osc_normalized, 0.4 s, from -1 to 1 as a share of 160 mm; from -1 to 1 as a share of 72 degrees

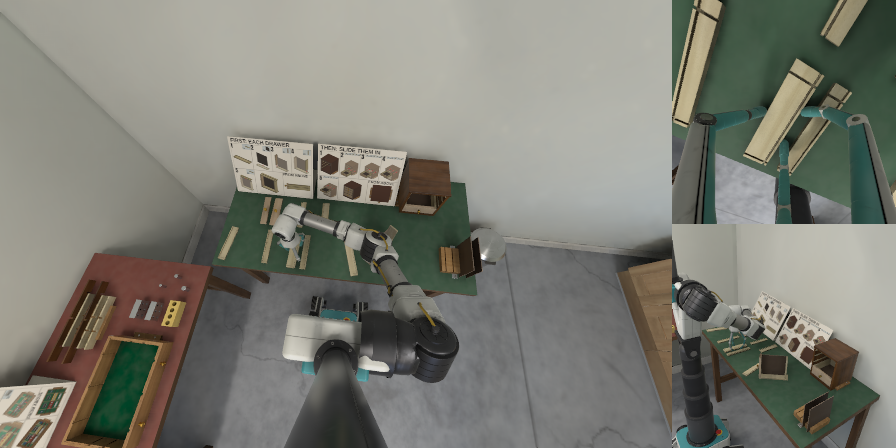R 375 248 12, 0 0 -100, -2 -100 0, 60, tips 0 -37 200, 30 18 199, -32 19 199. Base. Camera 36 6 1181, 40 5 -92, 12 -99 0

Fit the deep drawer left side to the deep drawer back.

[0.000, 0.000, 0.000, 0.000, 0.000, 0.000, 0.78, 0.000, 0.129, -0.031, -0.117, -0.069, -0.035, 0.145, -0.084, -0.041, 0.000, 0.000, 0.000]
